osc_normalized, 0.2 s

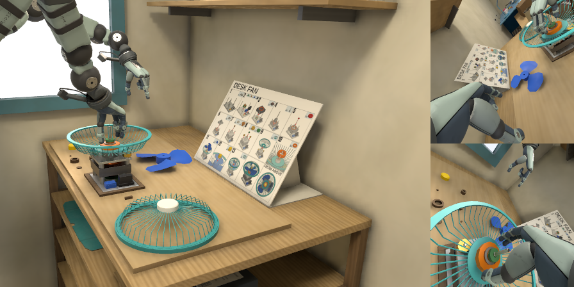R 441 -78 140, -1 1 -100, 86 51 0, 59, tips 12 3 104, 20 75 105, 5 75 105, -8 34 55. L 622 188 201, -1 0 -100, -49 87 0, 48, tips 13 1 103, 13 -83 105, 5 -37 63, -8 -34 56. Base. Camera 119 -1154 469, 50 81 -30, 86 -52 4

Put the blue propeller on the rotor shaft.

[0.158, -0.147, 0.117, -0.004, 0.000, -0.032, -0.47, 0.000, 0.000, 0.000, 0.000, 0.000, 0.000, 0.000, 0.000, 0.000, 0.000, 0.000, 0.000, 0.009, -0.221, -0.140, -0.001, 0.002, -0.029, 0.02, 0.000, -0.009, -0.010, 0.000, 0.039, -0.043, 0.000, 0.000, 0.000, 0.000, 0.000, 0.000, 0.000, 0.000, 0.000]
